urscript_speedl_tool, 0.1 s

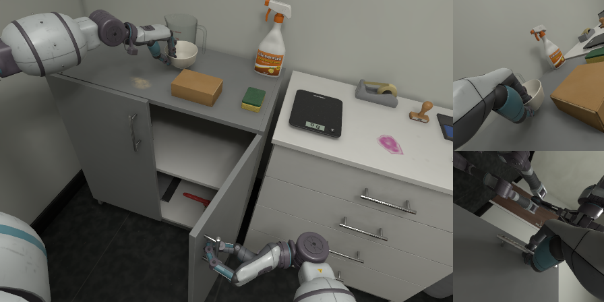R 34 716 342, -85 5 53, -53 -2 -85, 0, tips 22 55 151, 32 65 155, 6 61 152. L -150 534 963, 31 90 31, -64 44 -62, 0, tips 21 -46 153, 31 -62 155, 5 -66 154. Camera 1450, 7 72 70, 99 -10 0

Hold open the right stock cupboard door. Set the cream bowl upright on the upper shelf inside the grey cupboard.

speedl(in_tool([0.000, 0.000, 0.000, 0.00, 0.00, 0.00]), a=5) # right
rq_move(255) # right
set_thumb([0.000, 0.000, 0.000]) # right
set_index([0.000, 0.000, 0.000]) # right
set_middle([0.000, 0.000, 0.000]) # right
speedl(in_tool([0.009, -0.034, -0.111, 0.00, 0.00, 0.00]), a=5) # left
rq_move(255) # left
set_thumb([0.000, 0.000, 0.000]) # left
set_index([0.000, 0.000, 0.000]) # left
set_middle([0.000, 0.000, 0.000]) # left
